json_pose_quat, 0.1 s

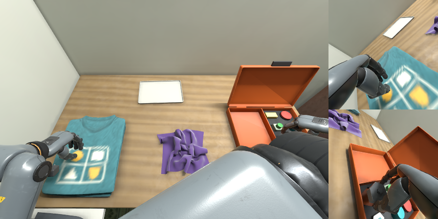R 101 -664 72, 3 1 -100, 97 25 3, 29, tips 17 13 124, 26 72 125, 6 45 63, -14 43 56. L 437 165 128, -2 1 -100, -81 58 2, 14, tips 17 -31 124, 25 -62 125, 6 -62 125, -14 -63 121. Base. Camera 114 -35 656, 52 -28 -81, -47 -88 0
{"right": {"position": [0.101, -0.664, 0.072], "rotation": [0.009, 0.613, 0.790, 0.012], "gripper": 0.029, "thumb": [0.017, 0.013, 0.124], "index": [0.026, 0.072, 0.125], "middle": [0.006, 0.045, 0.063], "ring": [-0.014, 0.043, 0.056]}, "left": {"position": [0.437, 0.165, 0.128], "rotation": [0.006, 0.458, -0.889, -0.008], "gripper": 0.014, "thumb": [0.017, -0.031, 0.124], "index": [0.025, -0.062, 0.125], "middle": [0.006, -0.062, 0.125], "ring": [-0.014, -0.063, 0.121]}, "base": [0.000, 0.000, 0.000]}

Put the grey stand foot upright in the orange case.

{"right": {"position": [0.101, -0.665, 0.053], "rotation": [0.008, 0.613, 0.790, 0.010], "gripper": 0.014, "thumb": [0.019, 0.027, 0.122], "index": [0.025, 0.058, 0.122], "ring": [-0.013, 0.043, 0.056]}, "left": {"position": [0.437, 0.165, 0.127], "index": [0.025, -0.062, 0.124], "middle": [0.006, -0.061, 0.124]}}
